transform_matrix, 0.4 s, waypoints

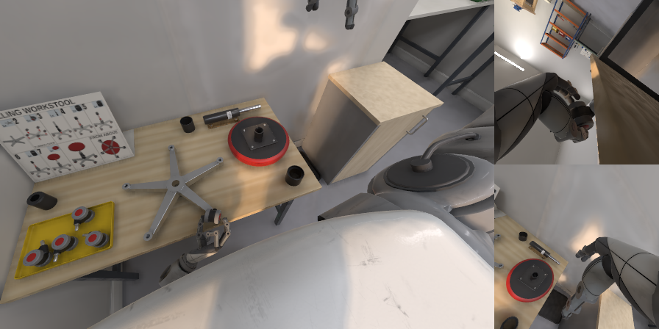R 507 -417 1249, 0 0 -100, 100 0 0, 104, tips 9 -10 133, 26 112 135, 7 113 135, -11 43 72. L 338 0 737, 79 -49 38, 53 85 -2, 63, tips 12 -10 134, 26 -89 135, 7 -90 135, -11 -45 66. Base. Head -25 57. Camera 116 -31 1412, 49 -23 -84, -42 -91 0
right matrix: 0.001 1.000 -0.002 0.507 1.000 -0.001 0.002 -0.417 0.002 -0.002 -1.000 1.249; gripper: 0.104; thumb: 0.009 -0.010 0.133; index: 0.026 0.112 0.135; middle: 0.007 0.113 0.135; ring: -0.011 0.043 0.072
left matrix: 0.314 0.534 0.785 0.338 -0.223 0.845 -0.486 0.000 -0.923 -0.023 0.385 0.737; gripper: 0.063; thumb: 0.012 -0.010 0.134; index: 0.026 -0.089 0.135; middle: 0.007 -0.090 0.135; ring: -0.011 -0.045 0.066
base: 0.000 0.000 0.000
head: -0.431 0.998

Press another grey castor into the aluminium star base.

right ring: -0.012 0.043 0.072
left matrix: 0.314 0.534 0.785 0.318 -0.223 0.845 -0.486 0.021 -0.923 -0.023 0.384 0.743; thumb: 0.012 -0.011 0.134; index: 0.026 -0.091 0.135; middle: 0.007 -0.091 0.136; ring: -0.011 -0.044 0.070
